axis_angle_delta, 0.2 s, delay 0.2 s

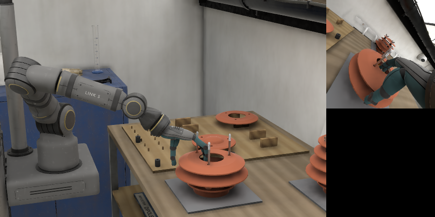R 394 -338 94, 24 -5 -97, 88 -42 23, 77, tips 13 -7 103, 20 82 105, 5 83 105. Base. Camera -35 -1578 628, 26 92 -28, 96 -28 -1

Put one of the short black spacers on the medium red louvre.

position: -0.1 0.0 8.4; rotation: 0.21 -0.98 -0.05 0.1; gripper: 7.2; thumb: 0.0 0.4 0.1; index: 0.0 0.0 0.0; middle: 0.0 -0.1 0.0
base: 0.0 0.0 0.0
